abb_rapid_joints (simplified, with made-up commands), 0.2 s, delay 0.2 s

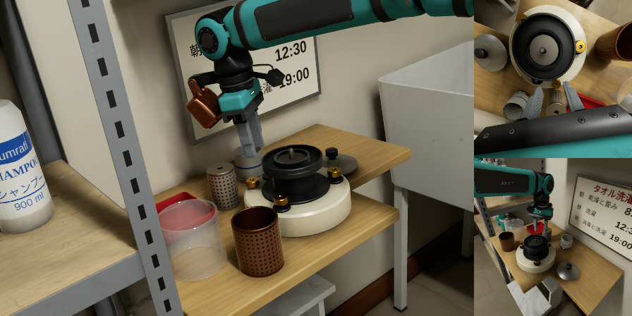R joints -9 14 87 -2 85 -21, 767 103 143, -9 -5 -99, -51 86 0, 40. Camera 59 667 518, 74 -54 -40, -64 -75 -16
MoveAbsJ [-9.0,13.6,87.1,-2.3,84.7,-21.1], v10, fine, tool0;
g_MoveTo 40.2;

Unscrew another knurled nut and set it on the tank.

MoveAbsJ [-3.5,3.0,97.7,0.7,76.8,-14.8], v300, fine, tool0;
g_MoveTo 31.2;
